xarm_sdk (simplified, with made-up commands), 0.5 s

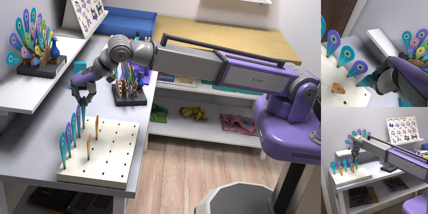R 797 243 106, 0 -11 -99, 100 9 -1, 0, tips 16 42 122, 23 56 121, 6 53 123, -8 30 75, -17 31 66. Base. Camera 535 1206 698, 1 -86 -51, -99 -7 11
arm.set_servo_cartesian([797.2, 243.0, 106.0, -179.6, 6.1, 95.4])
arm.set_gripper_position(0)
arm.move_thumb(15.6, 41.9, 121.9)
arm.move_index(23.3, 55.6, 121.4)
arm.move_middle(6.1, 53.0, 123.0)
arm.move_ring(-8.1, 30.3, 74.6)
arm.move_little(-16.7, 31.1, 65.9)
base.move(0.0, 0.0, 0.0)

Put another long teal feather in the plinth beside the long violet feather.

arm.set_servo_cartesian([797.2, 243.8, 116.9, -179.6, 6.1, 95.4])
arm.move_thumb(17.3, 56.6, 115.6)
arm.move_index(22.2, 48.7, 119.1)
arm.move_middle(5.6, 44.2, 119.2)
arm.move_ring(-8.0, 28.7, 68.3)
arm.move_little(-15.6, 30.4, 59.2)
base.move(0.1, -0.1, 0.0)
